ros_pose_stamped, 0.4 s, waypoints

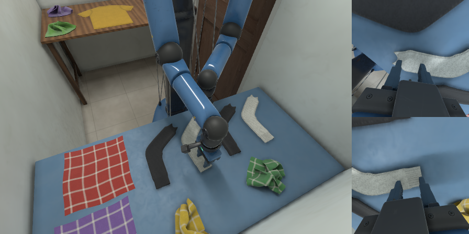R 558 -187 793, 0 0 -100, 100 3 0, 40. L 354 -97 793, 0 0 -100, 64 -77 0, 40. Base. Camera 767 -419 1444, -55 26 -79, 40 91 2
right_pose: {position: {x: 0.5575, y: -0.1871, z: 0.7928}, orientation: {x: 0.697, y: 0.717, z: -0.001, w: 0.001}}
right_gripper: {position: 0.0399}
left_pose: {position: {x: 0.3545, y: -0.0970, z: 0.7925}, orientation: {x: 0.941, y: 0.339, z: -0.002, w: 0.001}}
left_gripper: {position: 0.0400}
base: {forward: 0.0000, left: 0.0000, turn_left: 0.000}

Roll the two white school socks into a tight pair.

right_pose: {position: {x: 0.5575, y: -0.1872, z: 0.7934}, orientation: {x: 0.697, y: 0.717, z: 0.000, w: 0.002}}
right_gripper: {position: 0.0369}
left_pose: {position: {x: 0.3543, y: -0.0970, z: 0.7927}, orientation: {x: 0.941, y: 0.339, z: -0.002, w: 0.001}}
left_gripper: {position: 0.0370}
base: {forward: 0.0002, left: 0.0000, turn_left: 0.000}
